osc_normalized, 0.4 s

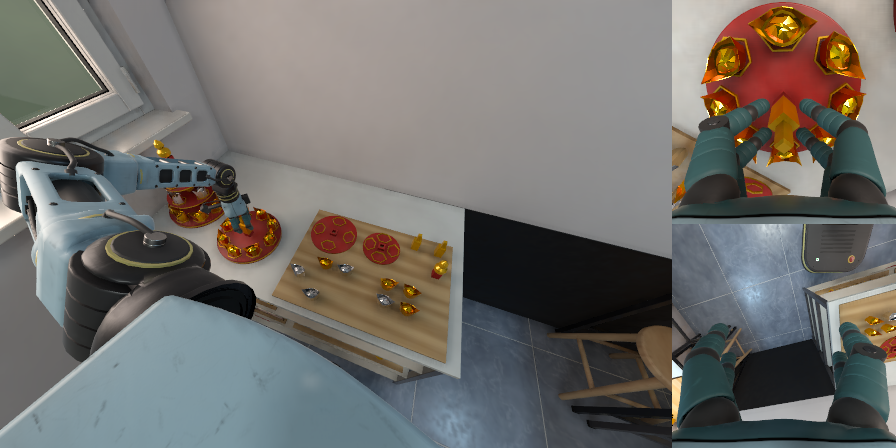R 300 -368 1121, 0 0 -100, 0 100 0, 112, tips 19 -66 131, 19 66 131, -19 66 131, -19 -66 131. L 314 585 838, 0 0 -100, 52 86 0, 30, tips 19 24 131, 19 -23 131, -19 -22 131, -19 22 131. Base. Head 36 52. Camera 113 45 1452, 50 36 -79, 59 -81 0

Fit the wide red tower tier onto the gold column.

[0.000, 0.000, 0.000, 0.000, 0.000, 0.000, -1.00, 0.000, 0.000, 0.000, 0.000, 0.000, 0.000, 0.000, 0.000, 0.000, 0.000, 0.000, 0.000, 0.028, -0.042, 0.344, 0.000, 0.000, 0.000, 0.45, 0.000, 0.000, 0.000, 0.000, 0.000, 0.000, 0.000, 0.000, 0.000, 0.000, 0.000, 0.000, 0.000, 0.000, 0.000, 0.000, 0.000]
